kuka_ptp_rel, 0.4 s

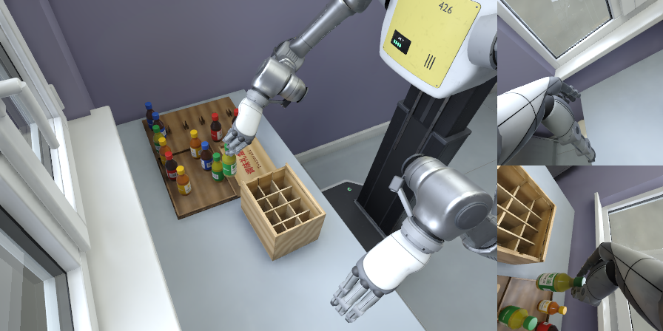R joints 28 26 -44 118 9 -76 -8, 621 -91 254, 49 -29 -82, 52 85 1, 8, tips 16 33 133, 17 68 135, 7 48 69, -11 45 61. L joints 16 37 2 126 28 -103 30, 566 411 332, 0 0 -100, -98 -17 0, 104, tips 9 10 133, 25 -112 135, 7 -113 135, -11 -113 131. Torso joints 842. Base. Camera 867 538 964, -28 -58 -76, -90 43 0

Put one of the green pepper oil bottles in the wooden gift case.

R: PTP_REL {A1 3.08, A2 -10.74, A3 -5.80, A4 -0.67, A5 -12.30, A6 -14.27, A7 9.33}
R: GRIP(0.0)
R: SET_middle({middle_x 0.1, middle_y 1.0, middle_z -0.8})
R: SET_ring({ring_x 0.0, ring_y 1.4, ring_z -0.2})
L: PTP_REL {A1 0.02, A2 -0.01, A3 -0.04, A4 0.06, A5 -0.04, A6 -0.06, A7 0.04}
